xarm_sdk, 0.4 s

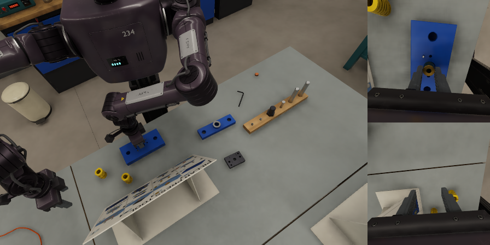R 479 -314 167, 0 0 -100, -95 -30 0, 52. L 282 -65 57, 0 1 -100, -95 -30 0, 24. Base. Camera 733 101 856, -53 5 -85, 22 97 -9
right.set_servo_cartesian([479.0, -314.1, 167.3, -180.0, 0.1, -72.6])
right.set_gripper_position(401)
left.set_servo_cartesian([282.4, -65.5, 56.8, -179.8, 0.3, -72.5])
left.set_gripper_position(186)
base.move(0.0, 0.0, 0.0)

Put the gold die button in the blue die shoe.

right.set_servo_cartesian([479.0, -314.2, 167.3, -179.9, 0.2, -72.6])
left.set_servo_cartesian([280.3, -63.6, 53.1, -179.5, 0.0, -73.0])
left.set_gripper_position(0)
